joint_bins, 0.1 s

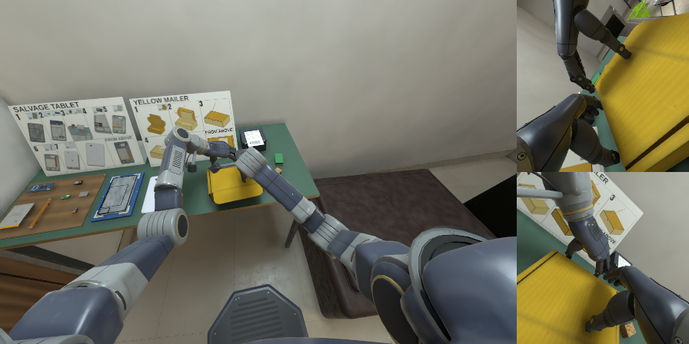R joints 7 37 -45 92 -2 -81 39, 571 -37 92, 16 0 -99, 99 2 16, 88, tips 17 3 127, 21 105 124, 4 107 126, -13 107 122, -28 104 102. L joints -6 57 5 38 40 -78 -96, 663 32 54, 29 -12 -95, 2 99 -12, 81, tips 15 1 124, 25 -97 125, 4 -94 126, -12 -95 122, -27 -95 107. Torso joints 559. Base. Camera 111 -14 617, 64 -12 -76, -18 -98 0

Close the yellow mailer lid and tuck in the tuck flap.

128 128 128 128 128 128 128 239 128 126 128 128 128 128 128 128 128 128 128 128 128 128 128 128 128 128 128 128 128 128 215 128 128 128 128 128 128 128 128 128 128 128 128 128 128 128 128 128 128 128
